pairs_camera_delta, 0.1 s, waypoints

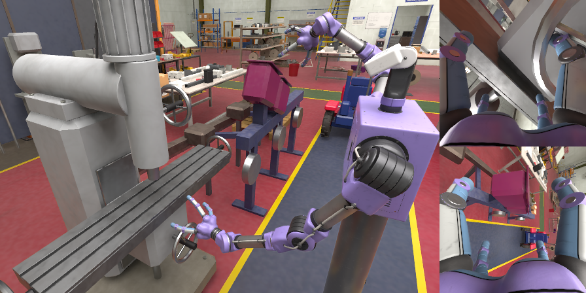R 451 -587 1508, -27 9 96, 84 -46 28, 195, tips 0 -110 179, 109 0 179, 0 109 179, -109 0 179. L -158 362 1342, -73 -33 60, -3 89 46, 195, tips 0 105 180, 110 0 179, 0 -110 179, -110 0 179. Camera 1679, -2 -90 -44

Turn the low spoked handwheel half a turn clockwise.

R: position x=-1 y=+0 z=+1 | L: position x=+10 y=+10 z=+21 rotation rx=-1.7 ry=+0.7 rz=+0.0 grip=+1 thumb thumb_x=+0 thumb_y=+12 thumb_z=-5
